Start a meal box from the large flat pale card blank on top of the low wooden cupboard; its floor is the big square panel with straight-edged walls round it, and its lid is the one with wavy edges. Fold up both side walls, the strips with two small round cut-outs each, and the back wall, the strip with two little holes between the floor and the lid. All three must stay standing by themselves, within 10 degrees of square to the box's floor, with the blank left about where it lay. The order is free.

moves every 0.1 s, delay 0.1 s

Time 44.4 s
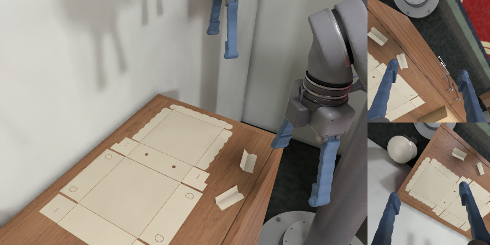C539 R521589431500600500523500403124e539533512 L548609343500600500523500403124e601557279

hold
Re502491500
Re506478500
Re510465500
Re513458498
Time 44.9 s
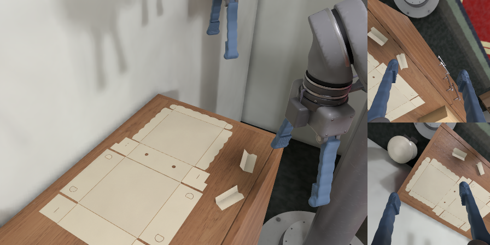C539 R521589431500600500523500403124e541528512 L548609343500600500523500403124e601557279

Re516455496
Re517454493
Re519453490
Re520453487
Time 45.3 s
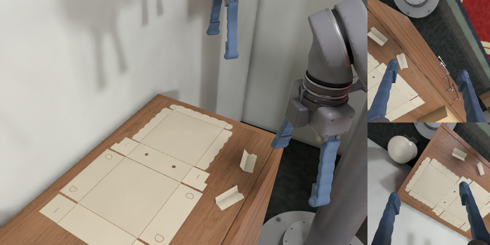C539 R521589431500600500523500403124e546514510 L548609343500600500523500403124e601557279

Re522454484
R499501500500499500486e521458482 L500500501500501500460
R491514500498493503500e508484492 L497502504499510498460
R481530500496485506500e495509503 L493505508497520496460
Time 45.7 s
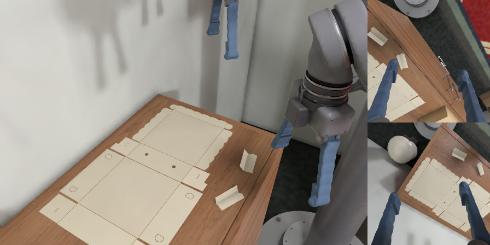C539 R521589430500600500525500403124e552501505 L548609343500600500521500402119e600557279

R471548500494478508500e485529511 L489508512495531493460
R466558499492473510500 L487510515494538492460
R465563498491470512500 L486511516493541492460
R465566498491469513500 L485511517493543491460
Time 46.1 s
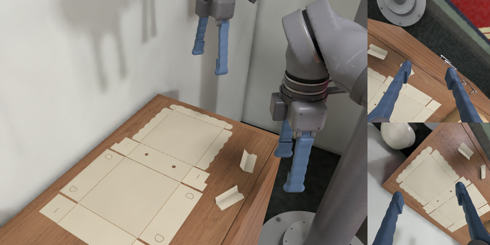C539 R511606430492599491550497413110e546511508 L545612347507599493483494402047e590558286

R467567497491468513500 L485511517493543491471
R469568497491469512500 L485511516493543491500e468501530
R474564498492473511500 L486511515494540492500e473497527
R479560498493478509500e489529497 L488511513494536493500e477495524
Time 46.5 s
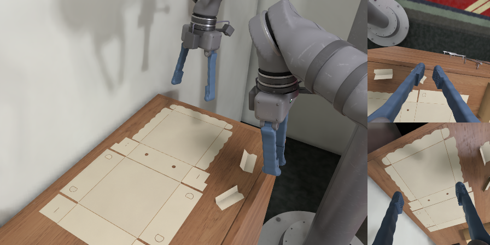C539 R501627429485596478576497435110e541527512 L540615352511598481440491421018e579559296

R484554498495483508500e490502475 L489510512495534494500e480494522
R488546499497489505500e490498473 L488511512495535493500e481495523
R492536501e492506482 L487512513494539492500e480496525
R495524502 L486514514494541492500e481501526
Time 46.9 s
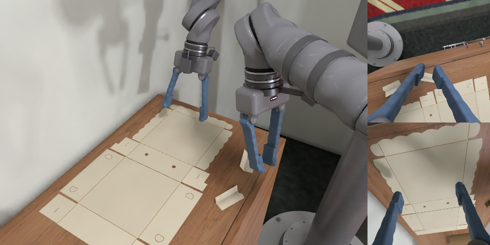C539 R497644429483594471585500448110e538529505 L535619357509595470411494456018e573557303

L486515515493543492500e482503526
L486516514493543491500e485508524
L486517514493543491500e487510523
L487518514493543491500e489514520
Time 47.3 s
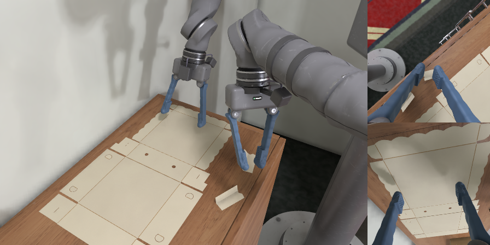C539 R496646429482594471585500448110e537531505 L531625361501592460400502502018e567559312

L487519513494543491500e492514517
L488520513494544491500
L488521512494544491500e497522510
L489521511494544492500e500526507
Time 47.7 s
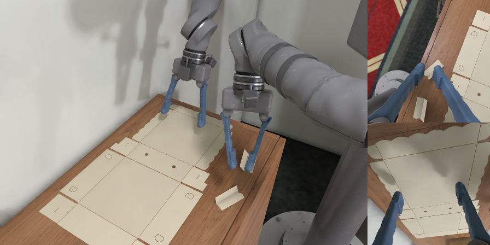C539 R496646429482594471585500448110e537531505 L527631365490589456413514547018e565565317

L490523510494543492500e504532505
L491527510494540492500e508542504
L491531509494535493500e511549504
L493534507496524496500
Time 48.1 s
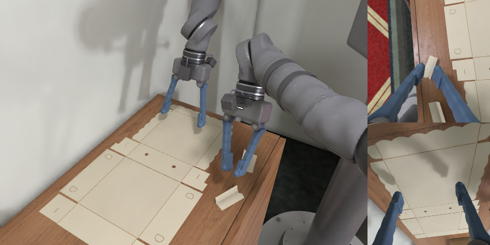C539 R496646429482594471585500448110e537531505 L524638368480588457439524575018e567576318

L495533505
L498523503
hold
L500505500
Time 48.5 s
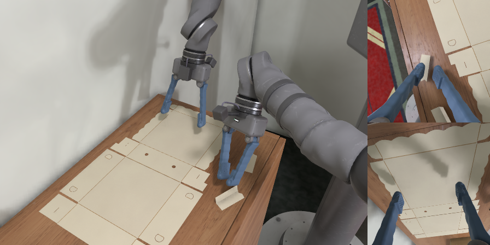C539 R496646429482594471585500448110e537531505 L523647369477587457448526581018e569586320

hold
hold
hold
L500501499
L499503498
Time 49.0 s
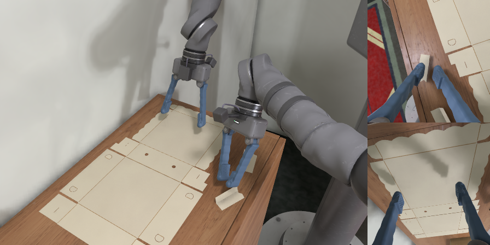C539 R496646429482594471585500448110e537531505 L523647369477587457448526581018e570586320

L499505497
L498506496
L498506496
L498506496500500499500
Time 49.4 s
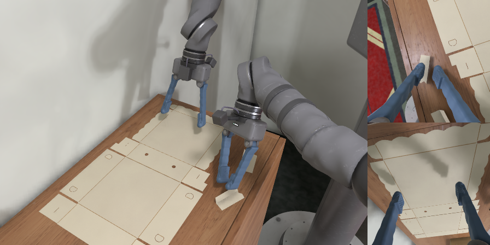C539 R496646429482594471585500448110e537531505 L522649368477587457448526581018e571588319

L499506496
L500507497
L501507497
L501507498
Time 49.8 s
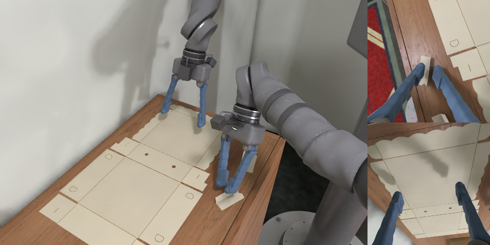C539 R496646429482594471585500448110e537531505 L522651367478588457448526581018e571589319

L501507498
L501507499
L501506499
L501505499
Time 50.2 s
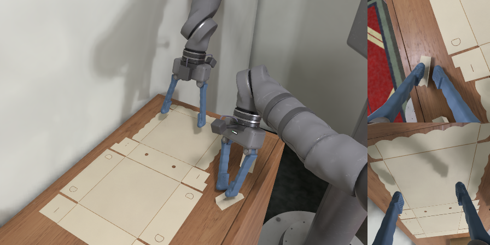C539 R496646429482594471585500448110e537531505 L523653366478588457448526581018e572591319

L500504499
L500504500
L500503500
L500504500
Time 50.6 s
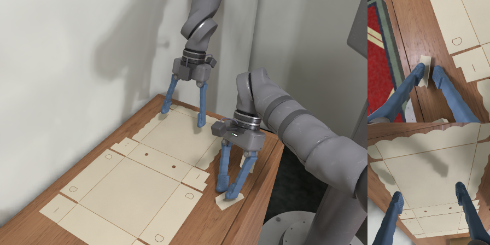C539 R496646429482594471585500448110e537531505 L523654366477588457448526581017e573592319

L500504500
L500500500
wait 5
L500502500
L500503500500500500482
hold
hold
hold
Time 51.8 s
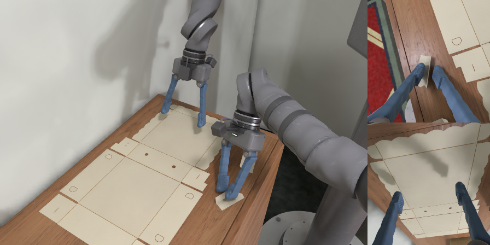C539 R496646429482594471585500448110e537531505 L523654366477588458448526581017e573592319

hold
hold
R500501500 L500499501
R499507499e498510502 L501492503500501500500
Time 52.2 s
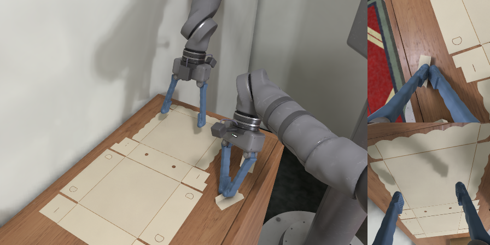C539 R496646429482594471585500448110e537531505 L523655366478588457448526581000e573592319

R498515499e497520505 L500484506500504500500
R498520499e497528507 L500480510500510500500
R498522499e497529507 L499482512500516499500
R498520499 L500486515500521499500
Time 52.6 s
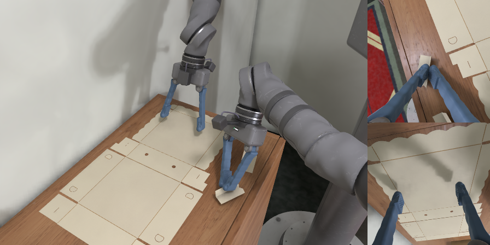C539 R496651429483594471585500448110e536538506 L523650369474588460455526586000e572590318

R498517499 L500490516500523499500
R499514500 L500492518500524499500
R500511500 L500494519500524498500
R500508500 L500496520500525498500
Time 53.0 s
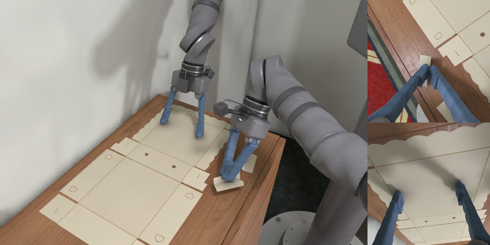C539 R495656428482594471585500448110e536543506 L523647374466588467479527594000e573591317

L500498520500525499500
L500500520501525499500e509513497
L500501519501524499500e509513497
L500504519501524499500
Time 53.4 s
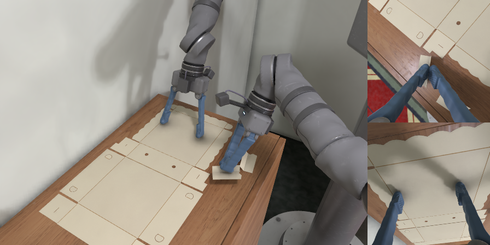C539 R495656428482594471585500448110e536543506 L523646381460589478506527596000e576595316

L500505519500524499500
L500508518500524499500
L500510517500523499500
L500513513501517499500
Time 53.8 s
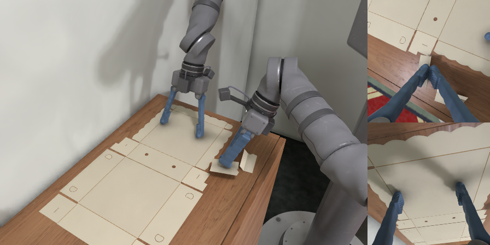C539 R495656428482594471585500448110e536543506 L523648387457589489531527591000e578598315

L500515510501511499500
L500512505
hold
hold
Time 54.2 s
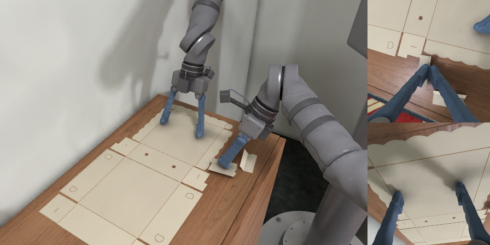C539 R495656428482594471585500448110e536543506 L523652389457590493540526588000e580600315

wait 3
R500508500
hold
R500509500
hold
hold
L499502500
L498504500499500500500
L498505499
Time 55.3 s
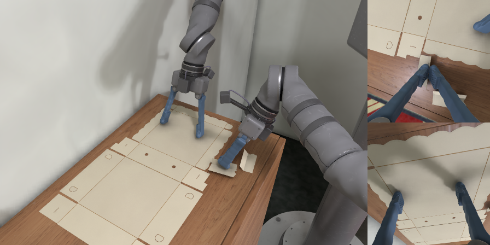C539 R495656428482594471585500448110e536543506 L523653389457590493540526588000e580600315

L498505499
L499504499
L499504500
L499504500
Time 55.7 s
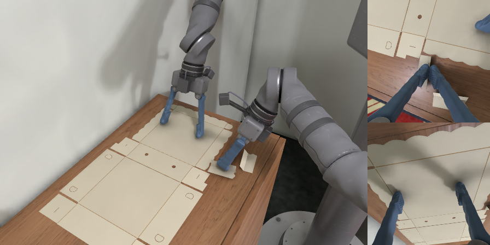C539 R495656428482594471585500448110e536543506 L523654389457590493540526588000e580600315

L499504500
L500504500
L500504500
L500505500
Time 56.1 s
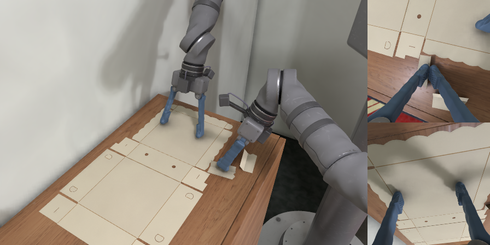C539 R495656428482594471585500448110e536543506 L523655389456590493540526588000e580601315

L499500500
hold
hold
hold
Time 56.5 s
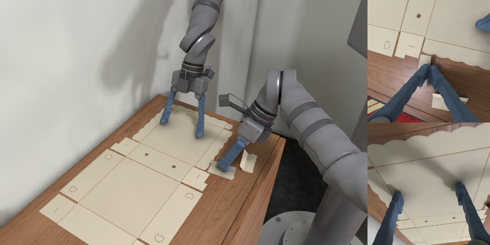C539 R495656428482594471585500448110e536543506 L523655389457590493540526588000e580601316

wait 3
L499501500
L498501500
L497501501
L496500501
L496500502501500500500
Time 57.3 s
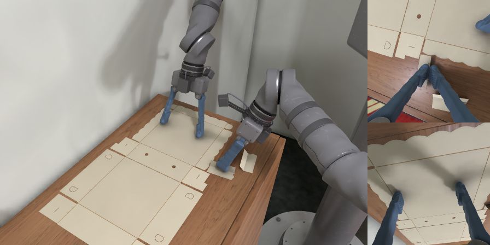C539 R495656428482594471585500448110e536543506 L522655389457590493540526588000e580600316

L496500502
hold
L497501502
L497501502
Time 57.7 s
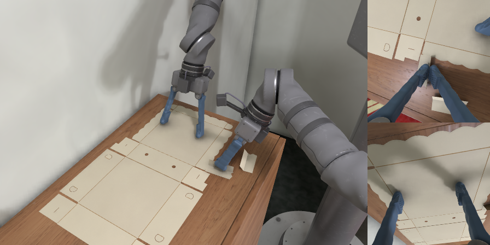C539 R495656428482594471585500448110e536543506 L521655390457590493540526588000e580600316

L496500502
L496500501
L496500501
L497501502
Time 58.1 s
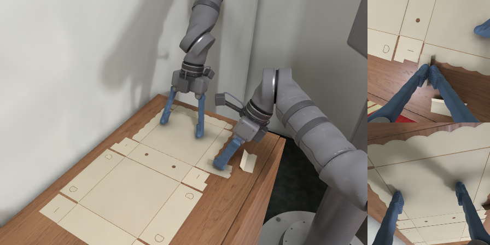C539 R495656428482594471585500448110e536543506 L520655390457590493540526588000e579600317

L497501502
L497500502
L497500502
L497500501
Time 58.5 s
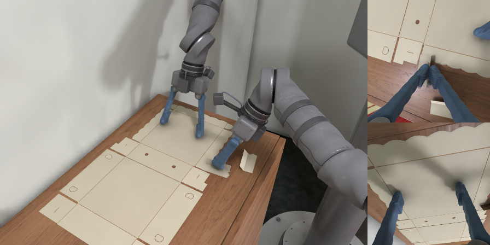C539 R495656428482594471585500448110e536543506 L519655391457590493540526588000e578600318

hold
hold
hold
hold
L505497498498500500500
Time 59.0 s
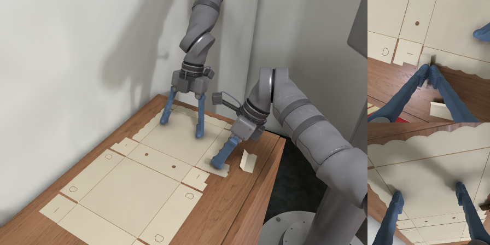C539 R495656428482594471585500448110e536543506 L519655391457590493540526588000e578600318

L510494496497501499500
L513494496496501499500
L512496496
L507499497
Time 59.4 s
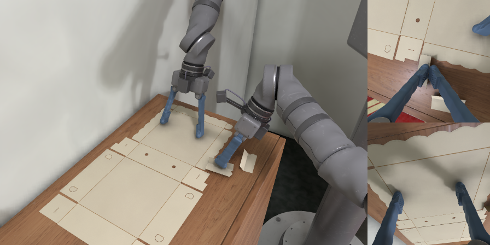C539 R495656428482594471585500448110e536543506 L522653390457590491540528587000e578599317

hold
L501501499
hold
hold
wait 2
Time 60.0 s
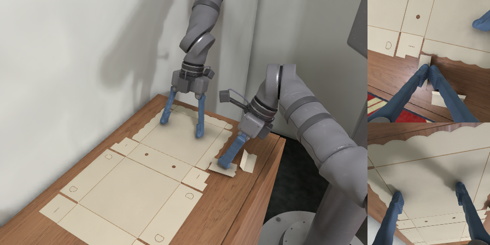C539 R495656428482594471585500448110e536543506 L523653390457590490541529587000e578599317

L499501500
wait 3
L499501500499499500500
L499502500
L499503500
L499503500
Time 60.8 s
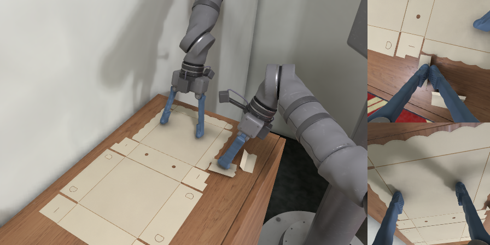C539 R495656428482594471585500448110e536543506 L523653390457590489540529587000e578599318

L499504500
L499504500
L499504500
L499503500
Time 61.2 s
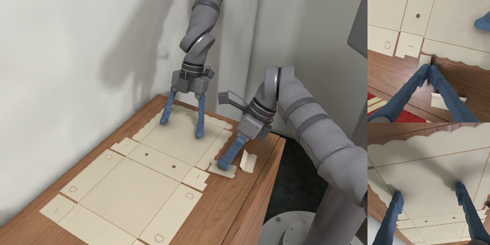C539 R495656428482594471585500448110e536543506 L523655390457590489540529587000e578600318

L500503500
L500504500
L500505499500500500500
L499500500
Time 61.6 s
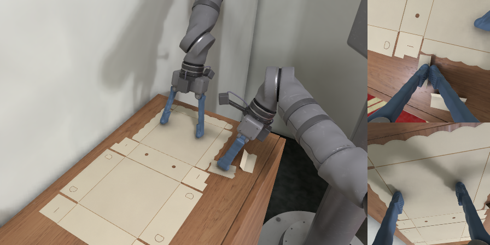C539 R495656428482594471585500448110e536543506 L523655390457590489540529587000e578600318

hold
hold
hold
hold
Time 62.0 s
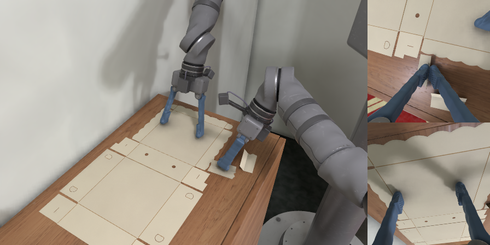C539 R495656428482594471585500448110e536543506 L523655390457590489540529587000e578600318

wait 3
L498501500
L497501501
hold
L497500502
L497500502
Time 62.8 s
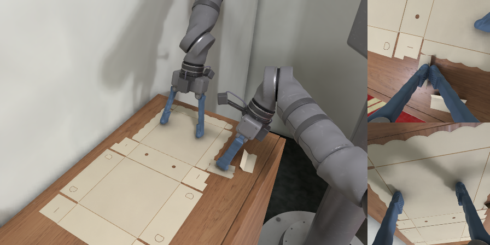C539 R495656428482594471585500448110e536543506 L522655390457590489540529587000e578600318

L496500502
L496501502
L499500499
hold
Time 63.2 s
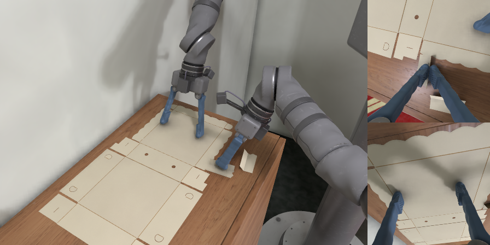C539 R495656428482594471585500448110e536543506 L522655390458590489540529587000e578600319

L500500499
hold
L500501500
hold
L499501500
L498501501501501500500
